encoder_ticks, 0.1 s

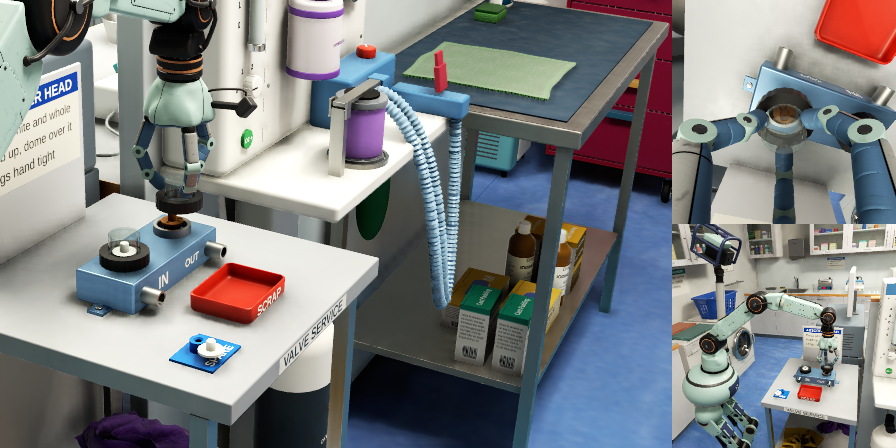R joints 4 39 60 1 73 -164, 613 -38 1020, 0 0 -100, -94 34 0, 34, tips 0 -25 145, 22 12 145, -22 13 145. Torso joints 267. Camera -712 -575 1603, 89 21 -41, 26 -97 6
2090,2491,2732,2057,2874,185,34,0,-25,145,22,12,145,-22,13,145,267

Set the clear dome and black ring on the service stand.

2127,2517,2677,2062,2904,181,19,0,-6,137,-2,-1,132,2,-1,132,267
